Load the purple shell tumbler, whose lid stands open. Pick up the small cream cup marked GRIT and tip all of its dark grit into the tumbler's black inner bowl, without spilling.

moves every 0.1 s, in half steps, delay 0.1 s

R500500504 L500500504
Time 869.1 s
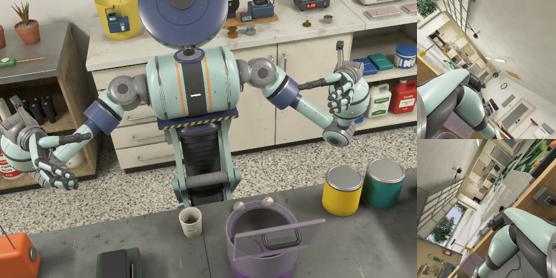C540 R415650417600502491490514401096t515488623i521606624m504606625r487607622e353718486 L553652465410496456456522587096t515512623i521394624m504394625r487393622e593738535

R498494504 L500494504
R498482504e510484488 L500482504e496484492
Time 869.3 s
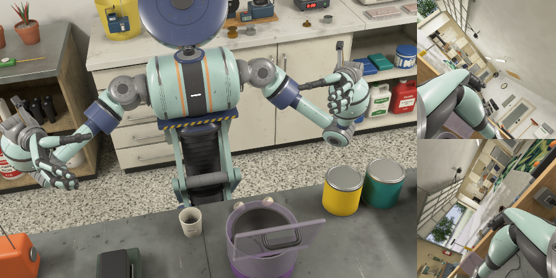C540 R415650417600502491490514402096t515488623i521606624m504606625r487607622e353718486 L553652465410496456456522587096t515512623i521394624m504394625r487393622e593738535

R498466504e512468488 L500464504e496468492
R498450504e512454488 L500450506e498452490
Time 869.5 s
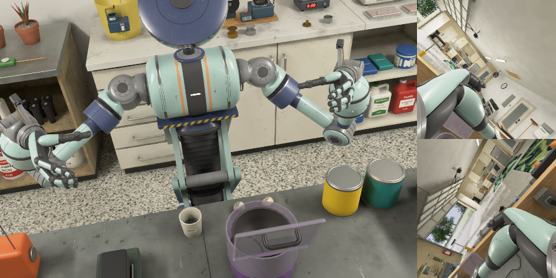C540 R415647417600502491490514402096t515488623i521606624m504606625r487607622e353717486 L553650465410496456456521587096t515512623i521394624m504394625r487393622e593736535

R500446504e510450486 L500446506e500450490
R500450504e510452486 L500450504e498452490
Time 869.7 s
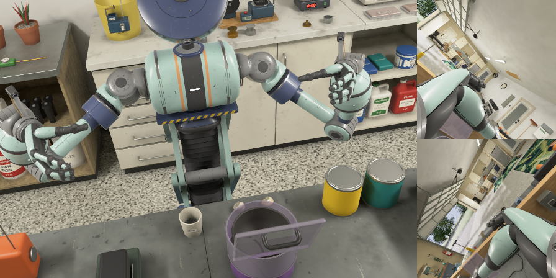C540 R415642417600502491490514402096t515488623i521606624m504606625r487607622e353711486 L553644465410496456456522587096t515512623i521394624m504394625r487393622e593731535

R500458504e512460488 L500458504e494460492
R498460504e512462490 L500460504e494462492
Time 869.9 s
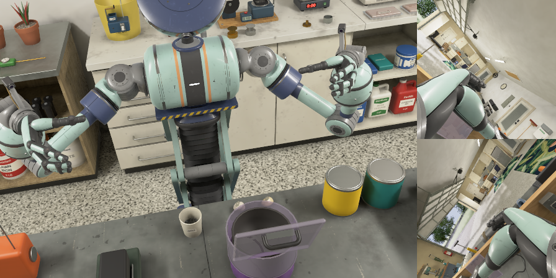C540 R415636417600503491490514402096t515488623i521606624m504606625r487607622e353706486 L553639465410496456456522587096t515512623i521394624m504394625r487393622e594725535

R498460504e512462490 L500460504e494462492
R498458504e512460488 L500458504e496460492
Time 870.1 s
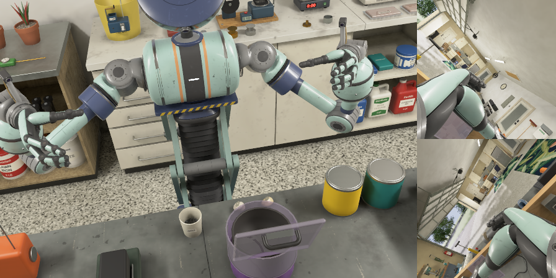C540 R415632417600502491490514402096t515488623i521606624m504606625r487607622e353701486 L553635465410496456456521587096t515512623i521394624m504394625r487393622e593721535

R500460504e512462488 L500460504e494462492
R500470504e512470492 L502470504e490472496
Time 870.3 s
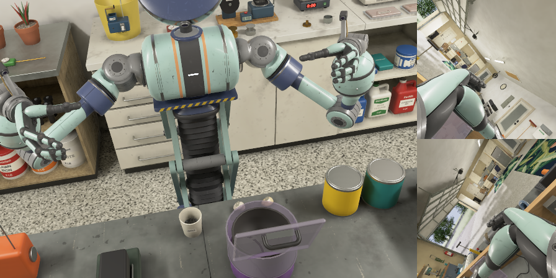C540 R415627417600502491490514402096t515488623i521606624m504606625r487607622e353697486 L552630465410496456456522587096t515512623i521394624m504394625r487393622e594716535

Re512484494 L502484504e488486496
L500496506
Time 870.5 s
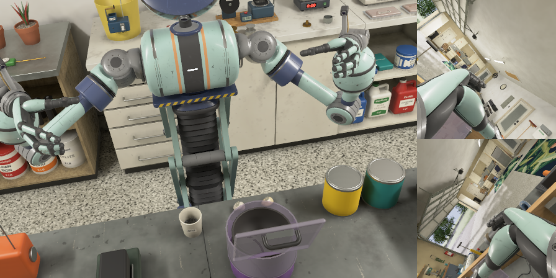C540 R415625417600502491490514401096t515488623i521606624m504606625r487607622e353693486 L553627465410496456456522587096t515512623i521394624m504394625r487393622e593713535

R498502504
hold
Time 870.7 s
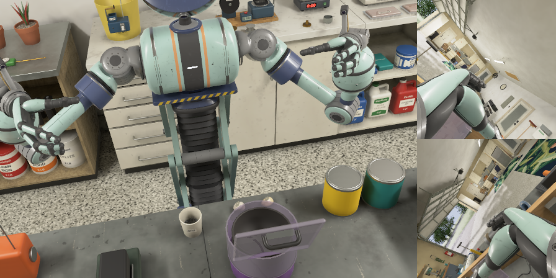C540 R415625417600502491490514402096t515488623i521606624m504606625r487607622e353693487 L553628465410496456456522587096t515512623i521394624m504394625r487393622e592713536

hold
L494510480502500498500
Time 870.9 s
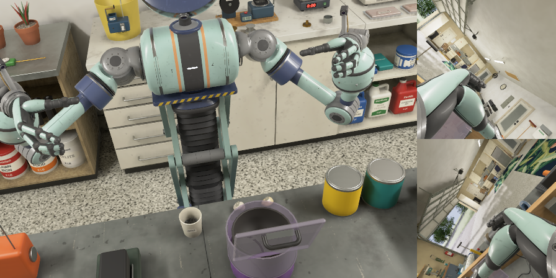C540 R415625417600502491490514402096t515488623i521606624m504606625r487607622e353693487 L553628465410496456456522587096t515512623i521394624m504394625r487393622e592713536

L489526456502500496500
L483540440504500492500
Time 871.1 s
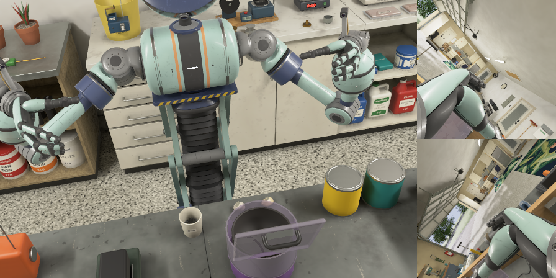C540 R415625418600502491490514402096t515488623i521606624m504606625r487607622e353693487 L552630462410498456457521588096t515512623i521394624m504394625r487393622e592713535

L478550431508500490500
L468558427510500488500
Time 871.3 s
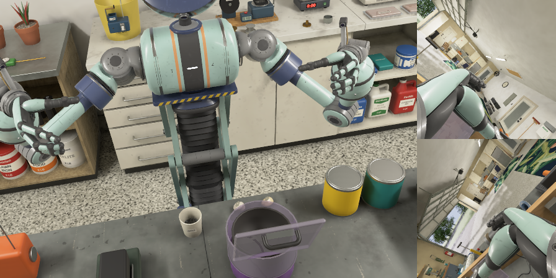C540 R415625417600502491490514402096t515488623i521606624m504606625r487607622e353693487 L550635454410502456457521588096t515512623i521394624m504394625r487393622e591714534

L462564431510498484500
L455568439512498482500
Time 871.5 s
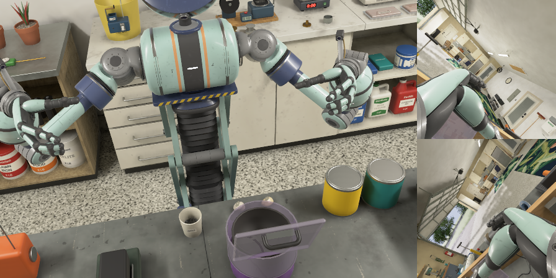C540 R415625417600503491490514402096t515488623i521606624m504606625r487607622e353693487 L546642446410508457459519589096t515512623i521394624m504394625r487393622e590714532

L447572449515500478500
L439572461517500476500
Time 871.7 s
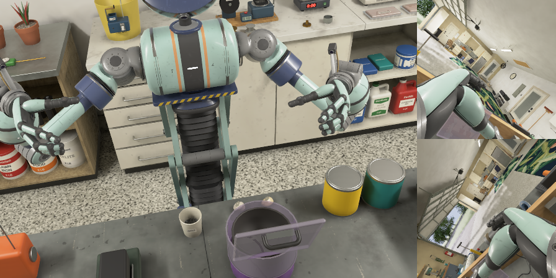C540 R415625417600502491490514402096t515488623i521606624m504606625r487607622e353693487 L541650439411516457460518590096t515512623i521394624m504394625r487393622e588715530

L435572470519498476500
L430574484519498474500e477504463
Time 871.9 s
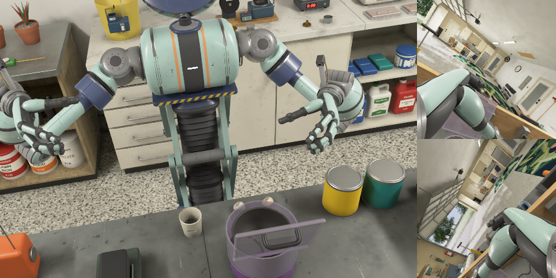C540 R415625417600502491490514402096t515488623i521606624m504606625r487607622e353693487 L534659435413527458461516591096t515512623i521394624m504394625r487393622e587715527

L426572496519500474500
L424572508519500474500
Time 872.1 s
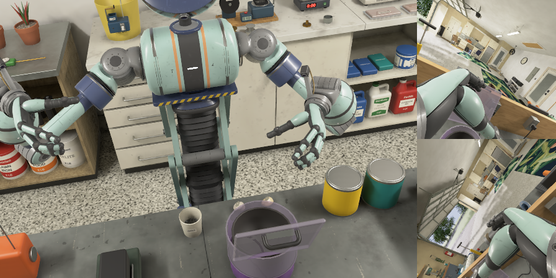C540 R415625417600503491490514402096t515488623i521606624m504606625r487607622e353693487 L527668433416538460462513592096t515512623i521394624m504394625r487393622e586715525

L424570516519500474500
L423570524517500476500
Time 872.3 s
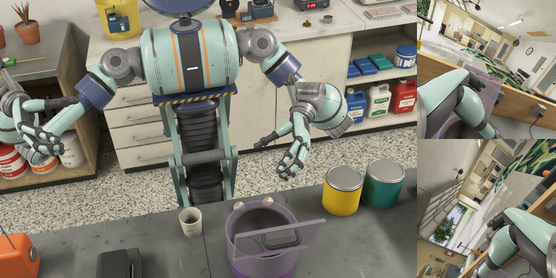C540 R415625417600502491490514402096t515488623i521606624m504606625r487607622e353693487 L518676434421549463463510592096t515512623i521394624m504394625r487393622e584715522

L423568530515500478500
L423570534515500478500
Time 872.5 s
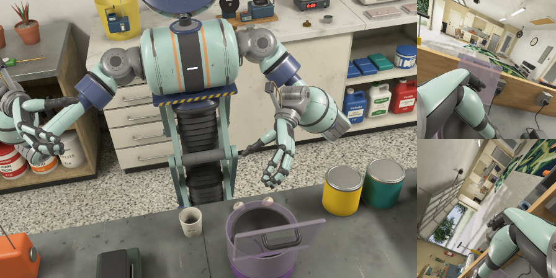C540 R415625417600502491490514402096t515488623i521606624m504606625r487607622e353693487 L510685437425557466464508593096t515512623i521394624m504394625r487393622e581716520

L425568536514500480500
L427568540514500482500
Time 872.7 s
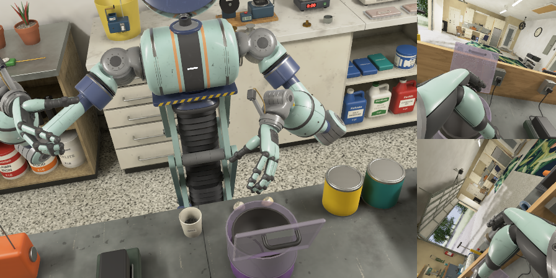C540 R415625417600502491490514402096t515488623i521606624m504606625r487607622e353693487 L503693441430564469464505593096t515512623i521394624m504394625r487393622e577718517

L427570542512500482500
L429572540510502484500
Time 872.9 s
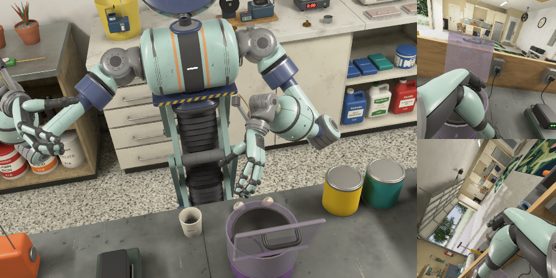C540 R415625417600502491490514402096t515488623i521606624m504606625r487607622e353693487 L495701445434570473464503593096t515512623i521394624m504394625r487393622e572721515

L433572538510502488500
L441566533506500492500
